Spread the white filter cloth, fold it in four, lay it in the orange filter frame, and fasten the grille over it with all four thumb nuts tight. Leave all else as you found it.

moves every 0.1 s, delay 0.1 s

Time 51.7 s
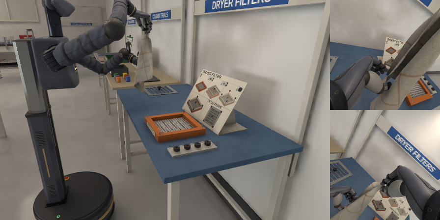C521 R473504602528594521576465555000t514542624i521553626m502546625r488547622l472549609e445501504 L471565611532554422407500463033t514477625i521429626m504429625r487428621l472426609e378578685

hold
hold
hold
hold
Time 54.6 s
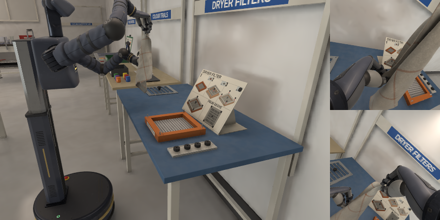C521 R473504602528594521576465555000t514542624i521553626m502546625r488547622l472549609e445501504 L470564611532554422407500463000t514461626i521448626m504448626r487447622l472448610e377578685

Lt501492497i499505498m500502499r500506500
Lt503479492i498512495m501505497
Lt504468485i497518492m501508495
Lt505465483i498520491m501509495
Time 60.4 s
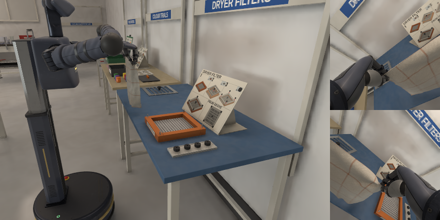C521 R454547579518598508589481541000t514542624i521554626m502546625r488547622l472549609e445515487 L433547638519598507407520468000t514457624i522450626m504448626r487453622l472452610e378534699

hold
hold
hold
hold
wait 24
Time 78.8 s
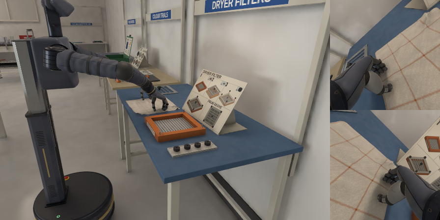C521 R492626593500600500592500539043t514517625i521574626m504574625r488574622l472575609e452548510 L467626650501600500408501461042t515482624i521425626m504426625r488426622l473424609e381564691

Rt501505500i500494500m500495500r500495500l500495500 Lt500496500i500506500m500505500r500505500l500505500
Rt501506500i500494500m500495500r500495500l500495500 Lt500496500i500506500m500505500r500505500l500505500
Rt500506500i500494500m500495500r500495500l500495500 Lt500495500i500506500m500505500r500505500l500505500
Rt500506500i500494500m500495500r500495500l500495500 Lt500495500i500506500m500505500r500505500l500505500
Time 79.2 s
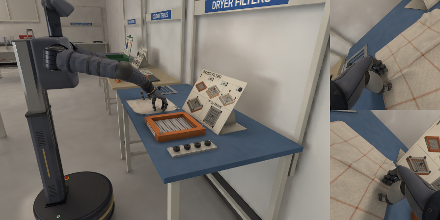C521 R492626593500600500592500539033t515520625i521567626m504568625r488568622l472568609e452548510 L467626650501600500408501461032t515478624i521431626m504432625r488432622l472431609e381564691

Rt500507500i500494500m500495500r500495500l500495500 Lt500495500i500506500m500505500r500505500l500505500
Rt500507499i500494499m500495500r500495500l500495500 Lt500495500i500507500m500505500r500505500l500505500
Rt501508499i500493499m500495500r500495500l500495500 Lt500495500i500507500m500505500r500505500l500505500
Rt501507500i500494500m500495500r500495500l500495500 Lt500494500i500507500m500505500r500505500l500505500
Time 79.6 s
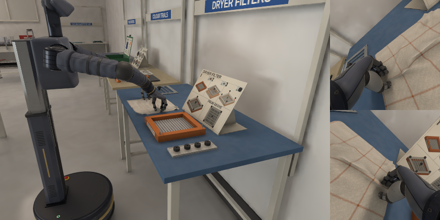C521 R491626593500600500592500539021t514525625i521560626m504562625r488562622l472562609e452548510 L467626650501600500408501461020t515473625i521438626m504438625r488438622l472437609e381564691

Rm500495500r500495500l500495500 Lt500494500i500507500m500505500r500505500l500505500
Rt500505500i500495500m500495500r500494500l500495500 Lt500494500i500507499m500505500r500505500l500505500
Rt500507499i500494499m500495500r500494500l501495500 Lt500494500i500507499m500505500r500505500l500505500
Rt500507499i500494499m500495500r500494500l501495500 Lt500494500i500506499m500505500r500506500l500505500
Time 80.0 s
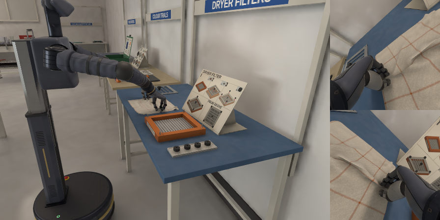C521 R492626593500600500592500539010t515530625i521554626m504555625r488556622l472556609e452548510 L467626650501600500408501461006t515467625i521447626m504444625r488444622l472443609e381564691

Rt500506500i500495499m500495500r500494500l500495500 Lt500494500i500505499m500505500r500506500l500505500
Rt500505500m500495500r500495500 Lt500492499m500505500r500506500l501505500
Rt501505499m500499499l500498500 Lt501492498m500501499
Rt502518494i499490496m500495497 Lt502480493i499511496m500505498
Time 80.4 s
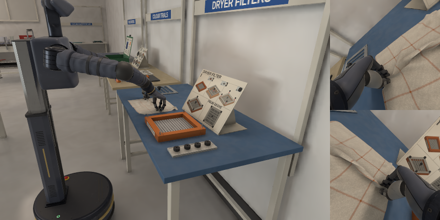C521 R492626593500600500592500539001t515534625i521550625m504550626r487548622l472550609e452548510 L467626650500600500408500461000t515464626i521449626m504450626r488451622l472449609e381564691

Rt503529488i498484493m501492496 Lt503469486i498518492m501508495
Rt504533484i498482491m501490495 Lt504464483i497520491m501510495
Rt504533485
hold
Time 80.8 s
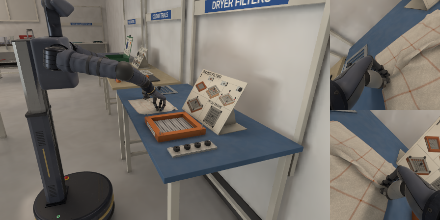C521 R492626593500600500592500539000t515536624i521549625m504550625r487547622l472549609e452548510 L467626650500600500408500461000t515463625i522450626m504450625r488454622l473451609e381564691

hold
Ri498481491
R501503500 L500504501
R501498500 L501498501
R500490501 L501491500
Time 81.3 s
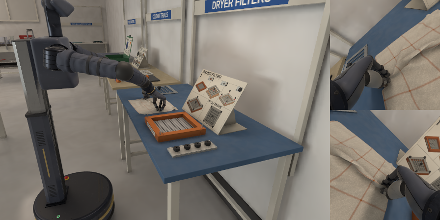C521 R492626593500600500592500539000t515536624i521550625m504550625r487547622l472549609e452548510 L467626650500600500408500461000t516463625i523450626m504451625r488454622l473451609e381564691

R499479502500501500500e502486499 L502480498500500499500
R498471502500501499500e502482498 L501471497
R496465501501502497500e501482494 L501465498501501498500
R496463501502503496500e501481495 L503462499502503496500
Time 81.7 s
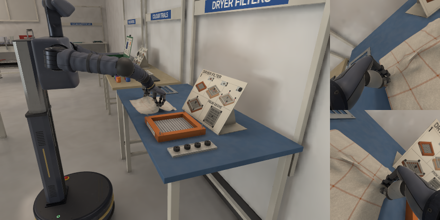C521 R491616594501600500592499538000t515536624i521550626m504550625r487547622l472549609e453543509 L468616650501600500408501461000t516463625i523450626m504452625r488454622l473451609e382561692

R499464501502503496500 L506463501502504495500
R502467502502503495500 L509465503502503495500e501485504
R509472504502503494500 L514471504502502495500e504486501
R516478506502502495500 L519478506502502495500
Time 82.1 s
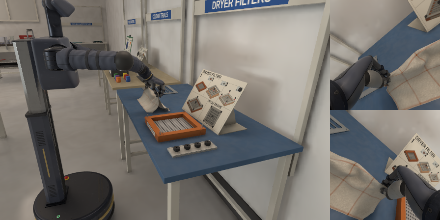C521 R492601595509600504594490534000t515536624i521550626m504550625r487547622l472549609e453535506 L472600650509600503406510466000t516463625i523450626m504452625r488454622l473451609e382555694

R523484508502501495500 L525484509502501495500
R528489509502500495500 L529488511502500494500
R530491510501500495500 L529490511502500494500
R529490510502500494500 L528490510502500495500
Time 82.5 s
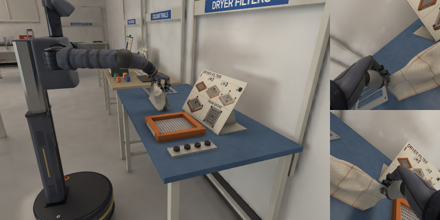C521 R503594598517598506593482532000t515536624i521550626m504550625r487547622l472549609e453533509 L483593654517598506407518468000t516463625i523450626m504452625r488454622l473451609e386552692

R524492508502500494500 L524492510502500495500
R518495505502500496500e501500508 L518495507501500495500
R508499502501500497500e500499503 L508500504501500496500
R498504498501500497500e500502497 L497504500e496501503
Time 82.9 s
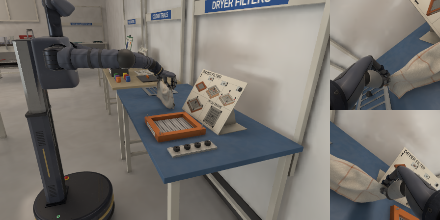C521 R513591601523597508592475531000t515536624i521550626m504550625r487547622l472549609e454534514 L493590658524597508409525468000t516463625i523449626m504452625r488454622l473451609e390552689

R486508495e500504491 L485508495501500499500e491503506
R476509491e499504486 L476509491e487504508
R468510488e499503484 L468511489
R464510486 L464510488
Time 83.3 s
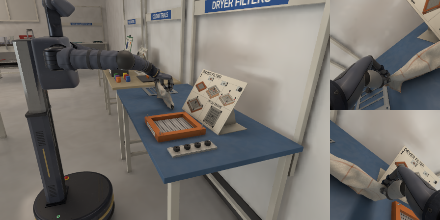C521 R505595599525596509591473531000t515536624i521550626m504550625r487547622l472549609e453535510 L486594656525596509409527468000t516463625i523449626m504452625r488454622l473451609e386553691

R461511486 L461511486
R460513486 L459513485e480505509
R460517486 L460517485e481507507
R462520486 L462521487e482510505
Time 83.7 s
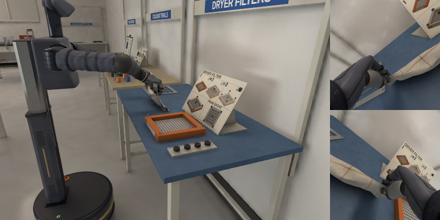C521 R488600593526596509591473531000t515537624i521550626m504550625r487547622l472549609e452538503 L468599650526596509409527468000t516463625i523449626m504452625r488454622l473451609e378557696

R466525487 L465525488e484511504
R470527489 L469527489
R475528491 L475528492
R480528492 L480528493
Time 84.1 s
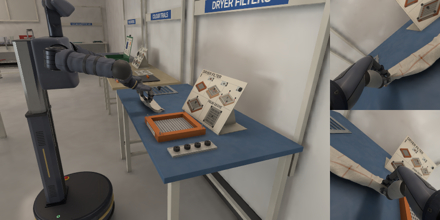C521 R473611587525596509591473531000t515537624i521550626m504550625r487547622l472549609e451544499 L453611645525596509409527468000t516463625i523449626m504452625r488454622l473451609e370562698

R485526493e498513500 L484527495
R489523495 L487524496
R492518497 L491518498
R494513498 L494514498
